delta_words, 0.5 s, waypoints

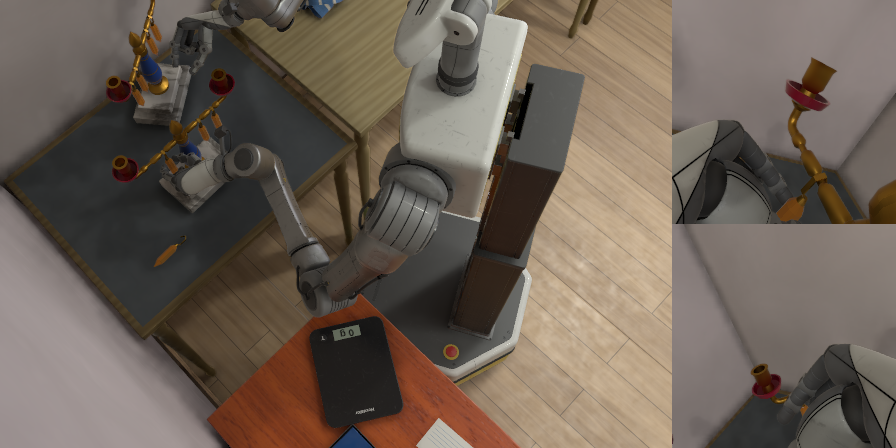R -434 1371 959, -39 59 -71, -88 0 48, 16, tips 15 28 134, 16 74 136, 7 47 80, -11 44 71. L -495 1525 787, -66 47 58, 66 0 75, 7, tips 16 -34 134, 17 -66 136, 7 -49 68, -11 -47 60. Base. Camera 1702, -6 92 38, 100 7 0

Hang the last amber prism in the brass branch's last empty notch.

R right 0t500500500i499500500m500500500r500500500 L right 13 up 8 near 14 tipnear 1 cw 1 open 10t499506500i499493500m500501507r500502506 B500500500
